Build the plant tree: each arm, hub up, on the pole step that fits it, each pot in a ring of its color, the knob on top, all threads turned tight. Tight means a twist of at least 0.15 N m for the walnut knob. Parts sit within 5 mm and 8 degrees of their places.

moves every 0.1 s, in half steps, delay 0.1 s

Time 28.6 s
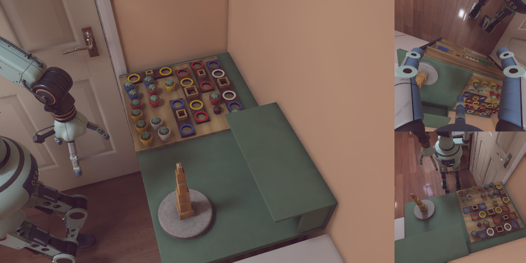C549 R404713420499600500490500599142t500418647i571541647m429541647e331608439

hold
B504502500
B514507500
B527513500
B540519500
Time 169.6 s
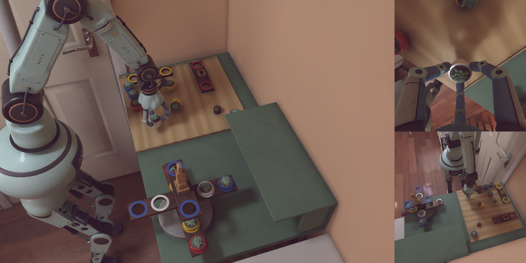C549 R447761494500600500553500415041t500472646i525514646m476514646e406625479

R492452415500466500500
R493456410500464500500
R496460410497464501500
R498466406497464501500
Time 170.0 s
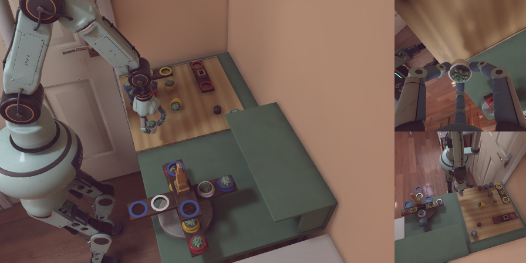C549 R446751475500600501573500432041t500472646i525514646m476514646e397618469

R501468406497464501500
R503470402497464501500
R507472403497464501500
R510474402497462501500
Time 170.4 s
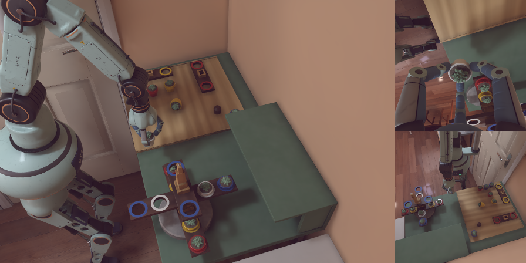C549 R446744455500600501589500454041t500472646i525514646m476514646e391615462

R513476401497464501500
R516478399498464499500
R518482400498464499500
R522484402497464501500
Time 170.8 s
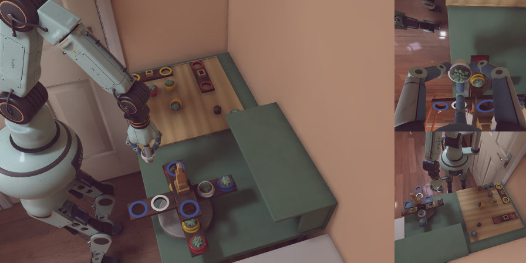C549 R449738431501600501599500484041t500472646i525514646m476514646e391616454

R523484403497464501500
R523488403497464501500
R525490405497464501500
R527492408498466499500
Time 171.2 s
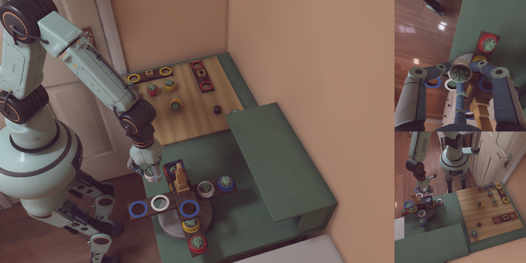C549 R454736413500600500600500508041t500472646i525514646m476514646e395618448

R526494414498468499500i468484481m531482481
R520500435497476501500
R513504456497484501500
R507504481498492499500
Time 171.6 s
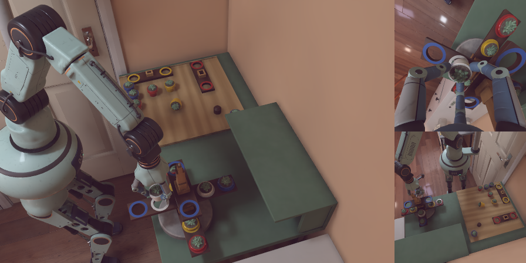C549 R459735396500600500596500529041t500472646i524514646m476514646e400623439

R502502494
hold
hold
hold
R500512500
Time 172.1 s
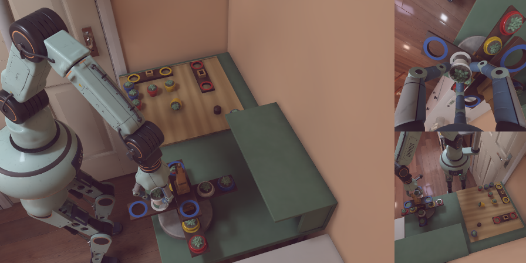C549 R459735395500600500595500531041t500472646i524514646m476514646e401625438

R500524500
R502534501
R502540501t500519493i475487488m525486487
R500536500t500506498i491495497m509495497
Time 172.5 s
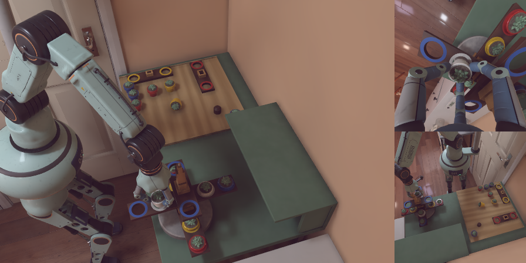C549 R460741395500600500595500531041t500472646i524514646m476514646e404627436

R498526499t500499500i501500500m499500500
Rt500497500i502502500m498501500
R500504500t500495500i504502500m496502500
Rt500494500i505503500m495503500
